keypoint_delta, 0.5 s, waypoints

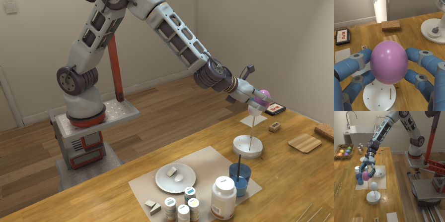R 320 439 797, 80 54 25, 31 -1 -95, 43, tips 19 -30 146, 18 29 146, -18 29 146, -18 -29 146. Base. Camera 1460, -2 51 86, 100 5 0

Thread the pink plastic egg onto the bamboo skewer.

R526496509504499485495499513t500516495i501476492m501476492r501525492 B500500500
